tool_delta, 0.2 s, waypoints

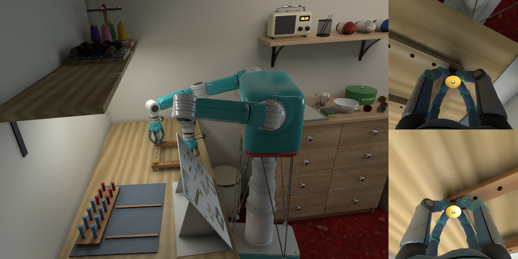R -252 745 1391, 2 100 -1, 41 -2 -91, 20, tips 0 -16 122, 16 0 123, 0 18 123, -17 0 122. L -57 744 1178, 0 100 0, 96 0 -27, 21, tips 0 17 122, 17 0 123, 0 -18 123, -17 0 123. Base. Camera 792, -2 44 90, 100 5 0

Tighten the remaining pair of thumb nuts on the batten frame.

R500500499500500500502t500498500i502500500m500502500r498500500 L501500498500500501502t500502500i501500500m500498500r498500500
